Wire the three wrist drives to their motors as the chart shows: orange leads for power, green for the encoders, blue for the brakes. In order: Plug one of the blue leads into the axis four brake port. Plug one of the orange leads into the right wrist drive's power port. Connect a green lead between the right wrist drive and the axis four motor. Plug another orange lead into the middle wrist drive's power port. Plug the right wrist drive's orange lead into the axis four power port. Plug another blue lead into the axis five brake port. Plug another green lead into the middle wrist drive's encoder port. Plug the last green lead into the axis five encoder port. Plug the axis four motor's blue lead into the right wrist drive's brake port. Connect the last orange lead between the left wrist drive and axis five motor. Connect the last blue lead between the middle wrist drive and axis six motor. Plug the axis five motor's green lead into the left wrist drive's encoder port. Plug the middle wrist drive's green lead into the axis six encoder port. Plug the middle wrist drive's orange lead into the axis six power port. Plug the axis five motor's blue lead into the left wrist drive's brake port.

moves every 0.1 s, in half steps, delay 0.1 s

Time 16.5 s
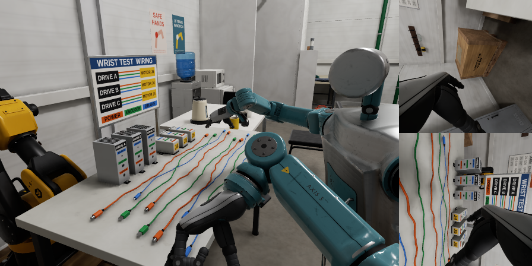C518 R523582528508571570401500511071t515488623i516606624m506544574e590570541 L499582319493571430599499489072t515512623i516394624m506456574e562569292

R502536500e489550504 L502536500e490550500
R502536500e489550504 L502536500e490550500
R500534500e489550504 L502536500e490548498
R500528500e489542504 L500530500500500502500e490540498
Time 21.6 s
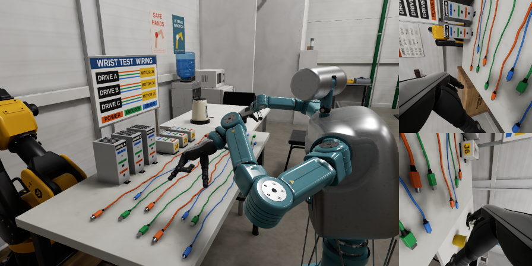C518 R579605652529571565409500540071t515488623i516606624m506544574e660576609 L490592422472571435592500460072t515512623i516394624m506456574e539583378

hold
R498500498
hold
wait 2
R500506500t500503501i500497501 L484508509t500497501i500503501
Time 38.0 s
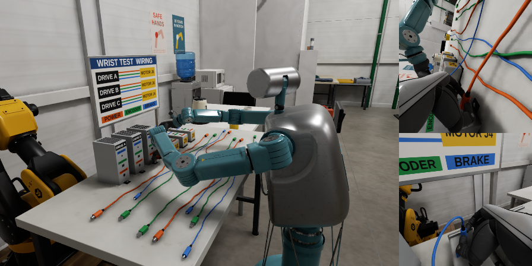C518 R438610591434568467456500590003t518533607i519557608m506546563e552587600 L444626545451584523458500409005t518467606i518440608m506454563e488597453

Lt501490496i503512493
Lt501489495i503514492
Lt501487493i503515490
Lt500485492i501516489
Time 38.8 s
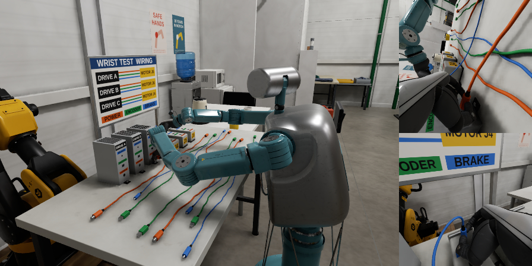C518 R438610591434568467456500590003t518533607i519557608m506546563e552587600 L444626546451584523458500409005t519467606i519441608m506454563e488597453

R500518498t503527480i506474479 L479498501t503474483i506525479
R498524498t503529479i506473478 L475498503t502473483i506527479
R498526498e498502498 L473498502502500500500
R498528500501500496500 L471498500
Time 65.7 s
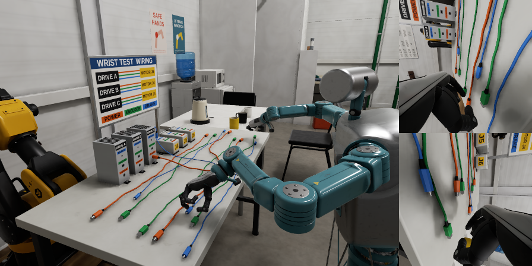C518 R590621641523571567405500532013t517526606i517567608m506543574e674578600 L492621424471571435591500459014t517474606i517433608m506456574e554586377

hold
hold
hold
R500520502 L506520499
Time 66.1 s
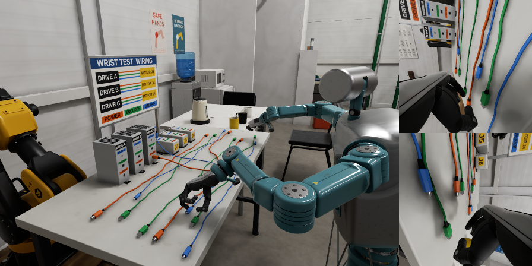C518 R590621641522571567405500532013t517526606i517567608m506543574e674578600 L492621424471571435591500459014t517474606i517433608m506456574e554586377

R500540502 L511540498500498500500
R500552502 L508552500
R500548500 L504548501500498500500
R500534500 L502534500
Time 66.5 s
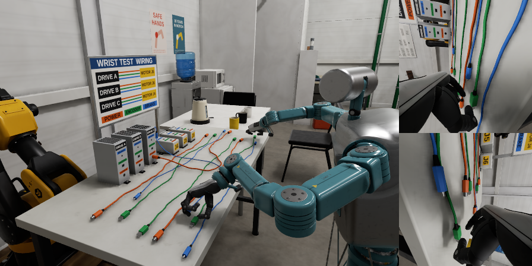C518 R590630641523571567405500532013t517526606i517567608m506543574e673581600 L494630424472571435592500461014t517474606i517433608m506456574e555590377

R500520500 L500520500
L500508500
L500504500
hold
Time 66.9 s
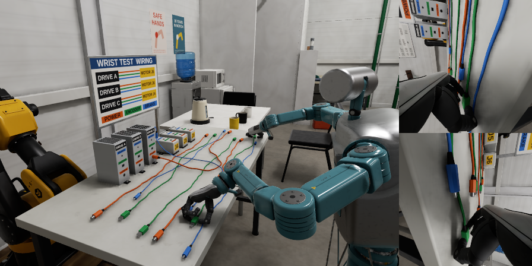C518 R590632641523571567405500532013t517527606i517567608m506543574e673581600 L494632424472571435592500461014t517474606i517433608m506456574e555591377

Li500500499
hold
Lt501500500
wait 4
R498500502 Li500500501
hold
Lt502500501
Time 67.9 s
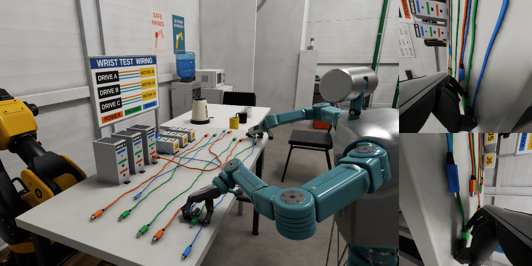C518 R590632641522571567405500532013t517527606i517567608m506543574e673581600 L494632424472571435592500461014t517474606i517433607m506456574e555591377

hold
Li500499500
Lt502500500
Rt500505500i500495500 Lt501495500i500505500
hold
Ri500495500 Li501505500
Ri500495500 Li501505500
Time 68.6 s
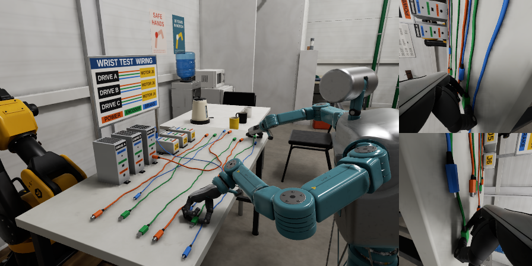C518 R590632641522571567405500532007t517530606i518563608m506543574e673581600 L494632424472571435592500461009t517470606i518436608m506456574e555591377

Rt500501500i500495500 Li501505500
R500500502500500498500t500502500i500495500 Lt501498500i501505500
Rt501501499i501497498 Lt500497500i500503500
R500502500t501508496i502492495m500500497 Lt501494497i501506497m500500499
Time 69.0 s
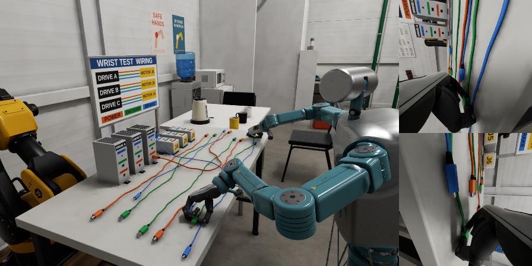C518 R590632642523571567405500532004t517531607i518559608m506543574e673581600 L494632424472571435592500461006t517469607i519440608m506456574e555591377

Rt501512494i502489493 Lt502487493i502513492m500500497
Rt500507497i501493496m500500497 Lt503482490i504518489
Rt500506497i501493496m500500497 Lm500500497
Rm500500497 Lm500500497
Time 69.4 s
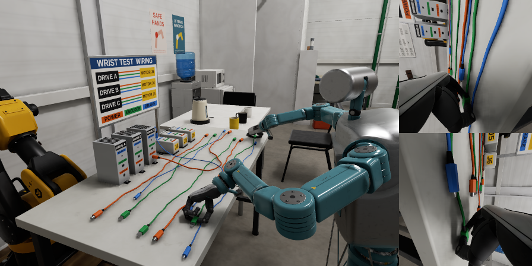C518 R590632641523571567405500532003t518533606i518560608m506543571e673581600 L494632424472571435592500461004t517467606i518441608m506456571e555591377

Rm500500497 Lt502482490i504518489m500500497
Rt501507496i502491495m500500497 Lm500500497
Rt501509495i502489494m500500497
Rt501511494i502488493m500500497 Li504519488m500500497
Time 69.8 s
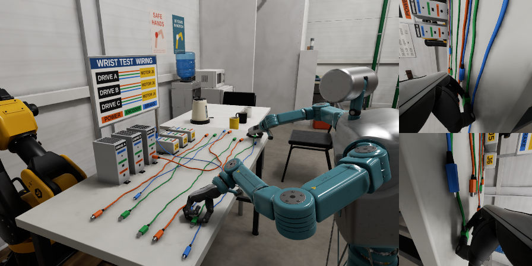C518 R590632641523571567405500532003t518533606i518560608m506543567e673581600 L494632424472571435592500461004t517467607i518441608m507456567e555591377

R500498500t501514492i503485491m500500497 L500502498
R500480500500500502500t502515491i504484490m500501498 L500488498t503481489m500500497
R500460500499502504500t501514492i503485491m500501498 L500472498500502500500
R503446497495510513500t501509495i502489494m500501498 L504452501500510500500t502483490i503517489m500499498
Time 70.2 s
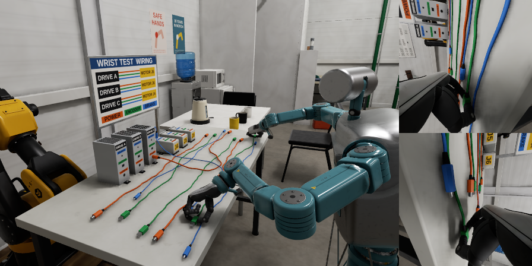C518 R590628641522571567405499532004t518533606i518560608m506544564e674580600 L494630424472571435592500460004t518467607i519441609m507456564e555590377

R506446491491516523500t500505497i502493496m500501498 L512442503500518500500t501487493i502514492
R509448486488520526500m500501499 L518442504500524500500t501491496i502510495m500499498
R510452482488520526500 L524448503500526498500i499510495m500499499
R511454480488520526500 L528452504500526498500
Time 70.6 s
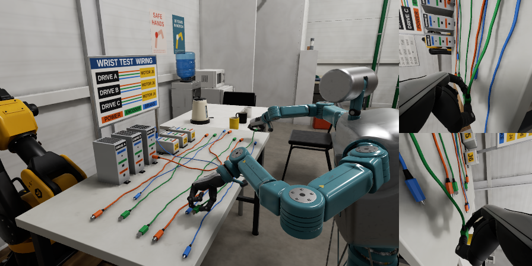C518 R591618638517579558412486545004t518533606i519560608m506545562e677579599 L497618424462571440584500446004t517467607i522442609m507455562e558585371

R513456478488520526500 L530454505500526498500e522472468
R513456478488522526500 L530452505500526498500
R513456476488520526500 L532452505500526498500
R513456476488520528500 L532454505500526498500
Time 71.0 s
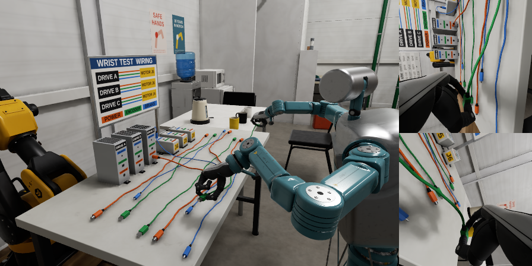C518 R593608633509587549423475559004t518533606i519560608m506545562e681577599 L503608426453572449573499431004t517467607i519441609m507455562e563580365

R513458476488520526500 L530456505500526498500
R511464480491516521500 L526462504500522498500
R507472485493512515500 L520470502500514498500
R506486493 L512484503500508498500
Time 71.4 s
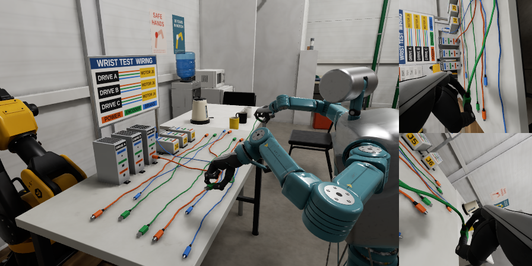C518 R596601629500591542435468569004t518533606i519560608m506545562e684576598 L508600427446572457561498421005t517467607i519441609m507455562e567578360

hold
R500498500500500500500
hold
hold
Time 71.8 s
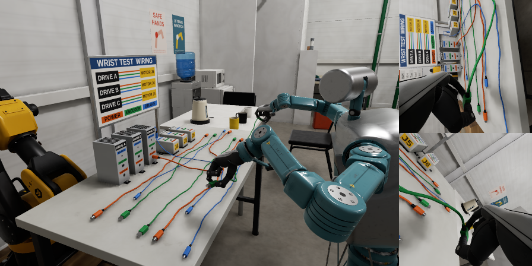C518 R596600629500591542436468570004t518533606i519560608m506545562e684576598 L509600427446572458560498420005t517467607i519441609m507455562e567577360

hold
hold
L498500500
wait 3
B504500500
B512500500
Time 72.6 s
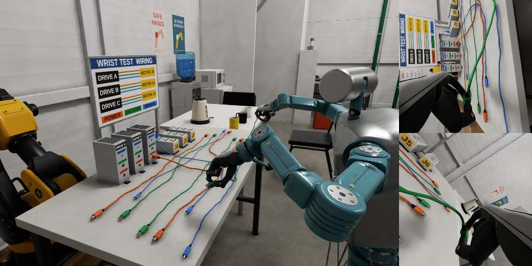C518 R596600629500591542436468570004t518533606i519560608m506545562e683576599 L508599427446572458560498420005t517467607i519441609m507455562e567577360

B524500500
B537500501
B547500501
B555500501
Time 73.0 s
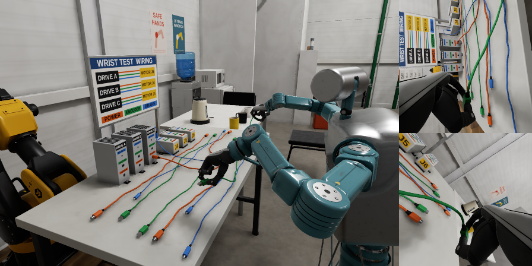C518 R584600633500591542436468570004t518533606i519560608m506545562e670576605 L498599432446572458560498420005t517467607i519441609m507455562e553577366

B560500501
R498502500 B563499501
B563499501
B560500501
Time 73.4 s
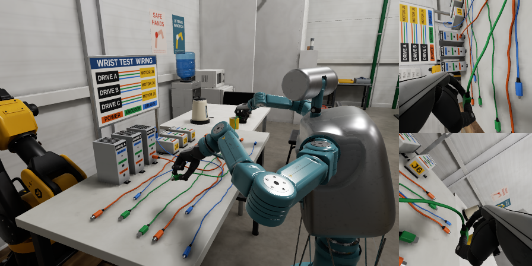C518 R559600644500591542436468569004t518533606i519560608m506545562e645576616 L473600442446572457560498420005t517467607i519441609m507455562e529577377

B554500501
B546500501
L502498500 B536500501
B525500500
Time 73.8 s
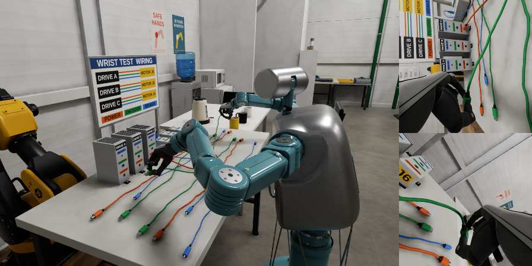C518 R538601653500591542435468569004t518533606i519560608m506545562e625576624 L452600451446572457561498420005t517467607i519441609m507455562e510577385

B513500500
hold
hold
hold
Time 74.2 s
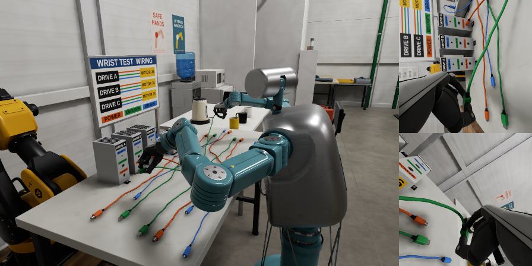C518 R533600655500591542435468569004t518533606i519560608m506545562e622576626 L448599453446572457561498421005t517467607i519441609m507455562e507577386

hold
hold
hold
R490496479499504504500 L502498517500504500500
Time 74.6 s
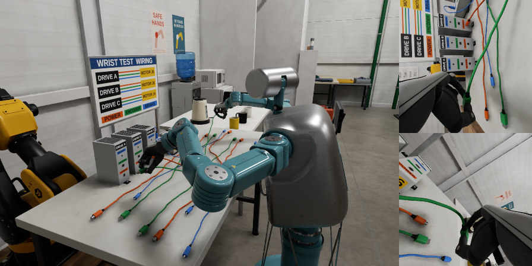C518 R534600655500591542435468569004t518533606i519560608m506545562e622576626 L448600453446572457561498420005t517467607i519441609m507455562e507577386

R479492456496506509500 L506498536500508500500
R464488431492512517500 L510496557500516498500
R456484412488518524500 L515494571500524498500
R452482403487522530500 L519494578500528498500
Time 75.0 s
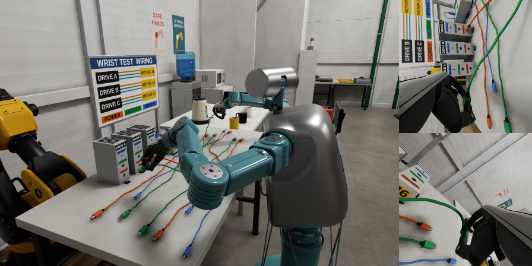C518 R528599644494592539443465574004t518533606i519560608m506545562e613576627 L449599462443573462554498416005t517467607i519441609m507455562e502578392

R450482401487524530500t501506496i501492495m500500501e414490501 L521494579500528498500
R450482401485524529500t501508496i501490494e405488495 L523494579502528498500
R450482401485522529500t501510495i501488493e397490485 L526494577502528498500
R450484401485522529500t501511494i502487492e397480477 L526496577502528498500
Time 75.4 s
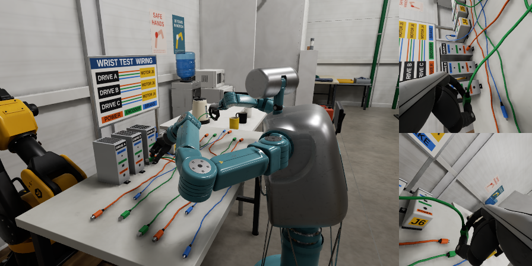C518 R517595624479593532464463586004t519533606i519560608m506545563e594574626 L454598479437574474536498407005t517467607i519441609m507455562e496578400

R450484401487522530500t501513492i503485491e403440466 L526496577500530498500
R448484404487522530500t501515491i502484490e410410453 L524498577500530498500
R445486408487524530500e413410442 L521498579502530498500e478496544
R440492411485524529500e410432433 L519498580502530498500
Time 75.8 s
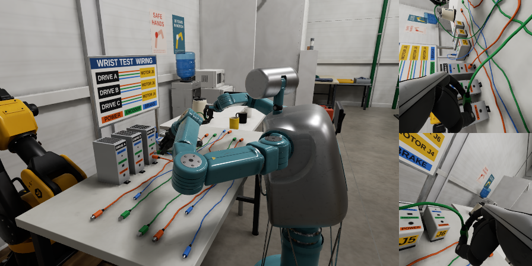C518 R506592603464589528486466593004t518533606i520559608m506545563e574559617 L459597496434575488516498401005t517467607i519441609m507455562e490577410

R434496411485522529500i501484489e412448425 L517498580502530500500
R429498412485522529500e415466422 L513500579500528498500t501491495i501510494m500500501
R429500414487522530500e418480416 L509502580500528498500
R428504420487522530500e429482414 L501506580502530498500
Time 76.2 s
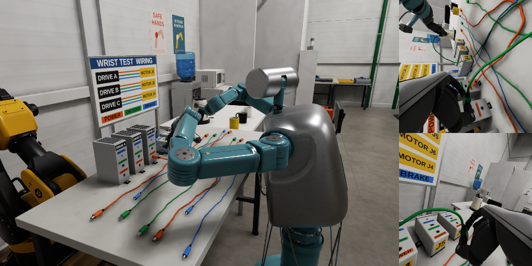C518 R492590584451583526509475596004t518533606i520560608m506545563e556551600 L462597513434575502495498400005t517467607i519441609m506455562e486577421

R425506430487522532500e440478409 L493508576502530498500t501489494i502512492
R425510452487522532500e452496424 L486510573502530498500t501487493i502514491e492504527
R420518480487520530500e457522445 L476516570502528498500t501486492i502515490e492514554
R417532514486518528500e465552474 L462522567500526500500t502484491i501516489
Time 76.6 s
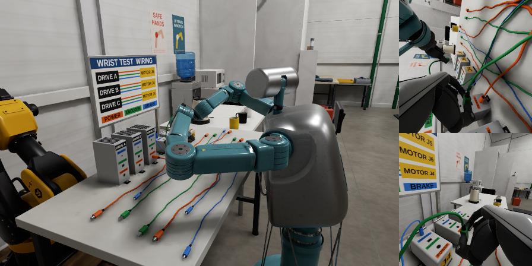C518 R475592572438573529529487595004t518533606i520560608m506545563e545551584 L460599529437576517474500404004t517467607i523442609m506455563e484578431

R421540542488516526500e471566492 L456528560500522500500t502482490i498517489
R445544551492512519500e484564509 L459522546502516500500t502482489i500518487
R472540545498506510500e494552517 L470516532502508500500
R492524527499502504500e499530514 L484508517502504500500t504482489
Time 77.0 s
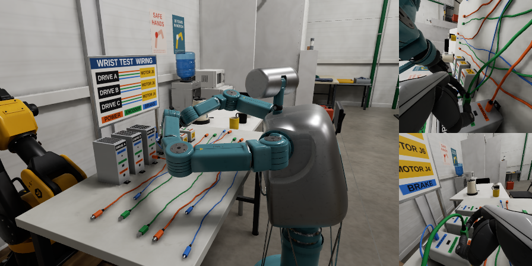C518 R461600579431566531540499592004t518533606i520560608m506545563e541563584 L452604541441576526460500408004t516467607i520441609m506455563e484582441

R498508510t501511494i501487492m500500499 Lt504483490i503518488
R500500502t501507496i500491495 Lt504487493i502514491m500500499
Rt501505497i501493496 Lt503492496i501510494
hold
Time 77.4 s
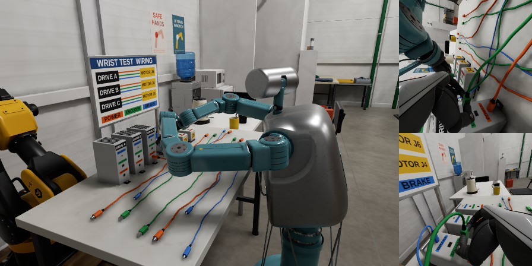C518 R461602582430565531540500591004t519533606i518560608m506545562e541564585 L451604543441576527459500409005t517467607i518441609m506455562e484582441

hold
hold
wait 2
R502500498 L502498498
hold
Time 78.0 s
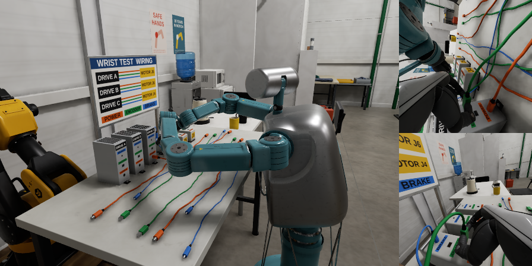C518 R461602582431565531540500591004t519533606i518560608m506545562e541564585 L451604542441576527459500409005t518468607i518441609m507455562e484582441

hold
hold
R488502506500498498500 L498512502t500491495i502510494m500500501
R477504511501496496500 L493526503500502502500
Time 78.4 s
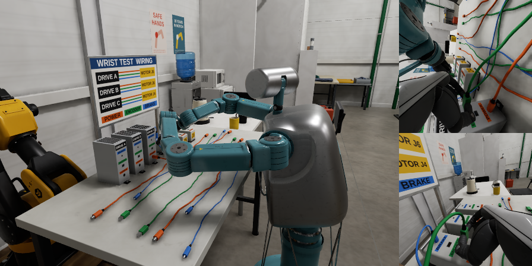C518 R460602582431565531540500592004t519533606i518560608m506545562e541565584 L451605542441576527459500409005t518468607i518441609m507455562e484582441

R466508515501494494500 L488542506499506504500
R459508518501494494500 L486546507499506504500
R455510517501494494500t499506496i501492495m500500501 L482532508500504502500
R459512518501494494500t500508495i502490494 L477516509
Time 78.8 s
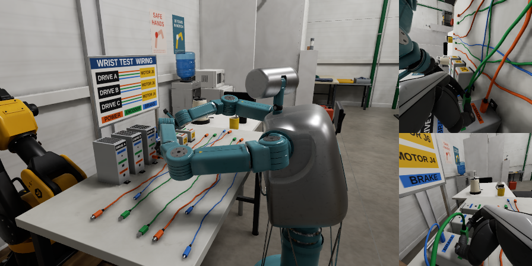C518 R452604585433568529536497593004t519533606i518560608m506545562e539567581 L448613544440575528456499410005t517468607i518441609m506455563e484587443

R473518512t500510494i502488493 L482504508
R487522505t500511493i503487492 L488500508
R496520501t500511494i503488493 L489498504
R498514500t500506496i502491495m500500499 L489500504
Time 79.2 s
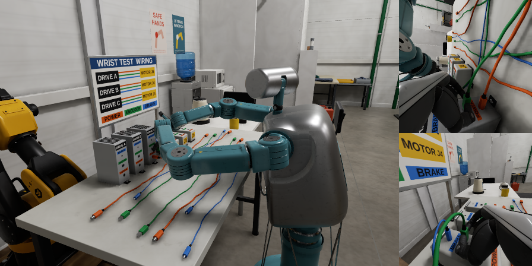C518 R448608587433569528535496594004t519533606i521560608m506545563e537570578 L444614545440575528456499410005t517468607i518441609m506455563e484587445

R500510500t500504497i499493496
R500510500 Lt501489495i502511494
R500508500 Lt501487494i502513493
Lt501486492i503515491
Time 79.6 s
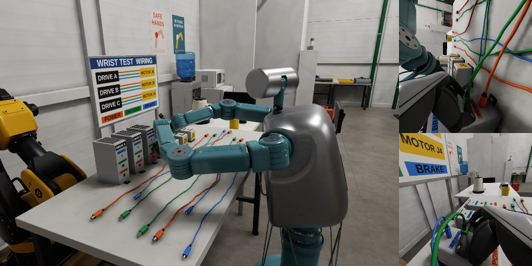C518 R448609587433569528535496594004t519533606i519560608m506545562e537571578 L444614545440575528456499410005t518468607i518441609m506455563e484587446

Rt500506497i501491495m500500501 Lt502484491i504516490
Rt500508496i501489494 Lt502482490i504518489
Rt500510495i502487493 Lt502480488i504519487
Rt500512494i502486492
